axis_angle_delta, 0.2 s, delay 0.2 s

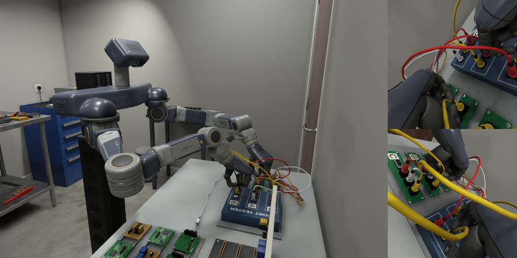R 551 -79 63, 0 1 -100, 87 50 0, 0, tips 17 36 104, 19 54 106, 7 44 63, -10 41 56, -22 42 51. L 613 51 51, 1 -1 -100, -87 50 -1, 0, tips 17 -36 105, 19 -54 106, 7 -45 63, -10 -41 57, -22 -41 52. Base. Camera 685 -917 508, -33 91 -26, 94 34 0

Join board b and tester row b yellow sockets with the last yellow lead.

right position: -0.1 -0.1 1.2; rotation: -0.67 0.74 0.01 0.8; thumb: 0.0 0.5 0.0; index: 0.1 -0.5 0.0; middle: 0.0 0.0 0.0; ring: -0.1 0.2 -0.1; little: 0.0 0.0 0.0
left position: 0.0 0.0 1.1; rotation: 0.77 0.64 0.00 0.7; thumb: 0.1 -0.5 -0.1; index: 0.1 0.6 -0.1; middle: 0.0 0.0 -0.1; ring: -0.1 -0.1 -0.1; little: 0.0 -0.1 -0.1
base: 0.0 0.0 0.0
